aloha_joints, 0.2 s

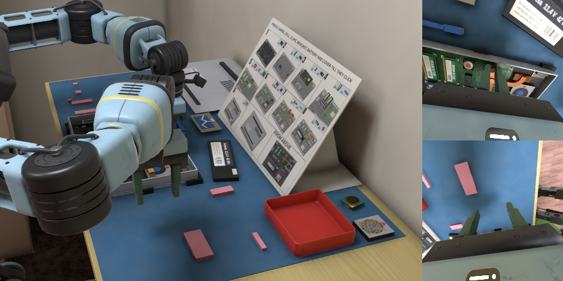R joints 142 59 -105 121 -80 87 -30, 439 -268 95, 1 -1 -100, -100 -1 -1, 60. L joints 124 13 -93 82 -87 87 69, 546 21 39, 0 -1 -100, 1 -100 1, 11. Torso joints 342. Base. Camera 229 -1154 734, 29 82 -50, 94 -33 1
[2.156, 0.226, -1.632, 1.426, -1.525, 1.518, 1.210, 0.10, 2.487, 1.023, -1.836, 2.119, -1.394, 1.518, -0.518, 0.54, 0.342, 0.000, 0.000, 0.000]

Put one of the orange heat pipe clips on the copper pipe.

[2.156, 0.228, -1.632, 1.431, -1.525, 1.517, 1.213, 0.19, 2.487, 1.023, -1.836, 2.119, -1.394, 1.518, -0.518, 0.54, 0.342, 0.000, 0.000, 0.000]
